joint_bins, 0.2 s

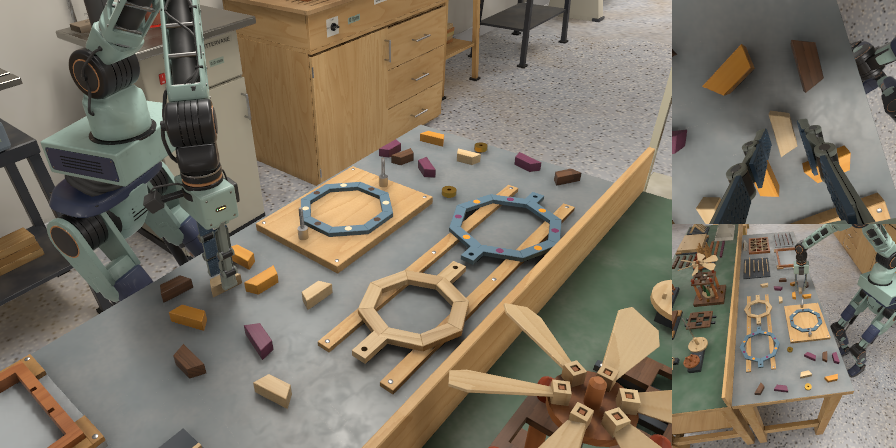R joints 4 42 -39 101 32 50 61, 449 -273 39, -1 0 -100, -88 47 1, 38. Torso joints 359. Base. Camera 973 -901 662, -35 75 -56, 92 39 -5

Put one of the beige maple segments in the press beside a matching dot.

129 129 129 128 129 127 127 70 128 128 128 128
